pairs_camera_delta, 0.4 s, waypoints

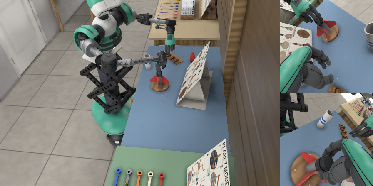R 135 -141 1743, 11 74 66, -8 -65 75, 34, tips 13 21 124, 23 71 125, 6 70 125, -10 40 58, -21 40 52. L 220 -316 1925, 10 74 67, 17 -67 72, 23, tips 15 -28 124, 24 -66 125, 6 -66 125, -10 -40 66, -22 -39 60. Base. Camera 1193, -10 -74 -67

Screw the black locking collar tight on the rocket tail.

R: position x=-1 y=+0 z=-1 rotation rx=+5.2 ry=+33.1 rz=+29.0 grip=-15 thumb thumb_x=+4 thumb_y=+16 thumb_z=-3 index index_x=-1 index_y=-7 index_z=-2 middle middle_x=+0 middle_y=-7 middle_z=-3 ring ring_x=+0 ring_y=+0 ring_z=+0 little little_x=+0 little_y=+0 little_z=+0 | L: position x=+0 y=+0 z=+0 rotation rx=+0.0 ry=+0.0 rz=-0.1 thumb thumb_x=+0 thumb_y=+0 thumb_z=+0 index index_x=+0 index_y=+0 index_z=+0 middle middle_x=+0 middle_y=+0 middle_z=+0 ring ring_x=+0 ring_y=+0 ring_z=+0 little little_x=+0 little_y=+0 little_z=+0 | base forward=+0 left=+0 turn_left=+0.0
